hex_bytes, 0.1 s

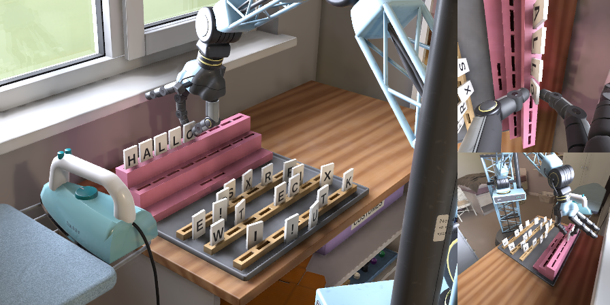R -79 668 1520, -24 95 19, -72 -31 62, 17, tips 0 -20 175, 30 127 155, 0 20 179, -30 127 155. Camera 823, 1 44 90, 100 -2 0

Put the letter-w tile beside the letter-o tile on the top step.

80181B7AB800800800E298008008008008008008008127F4800800800
